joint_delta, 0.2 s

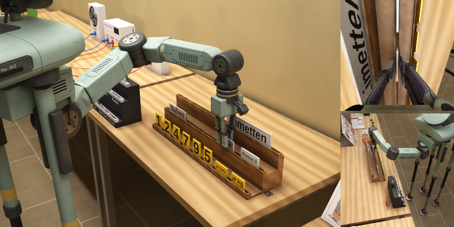R joints -1 109 85 99 71 91 14, 542 -390 898, 0 0 -100, -92 40 0, 15. Torso joints 587. Base. Camera -468 -918 1523, 73 53 -43, 57 -82 -4

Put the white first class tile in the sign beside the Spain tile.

R501500500500500500500485 B500500500
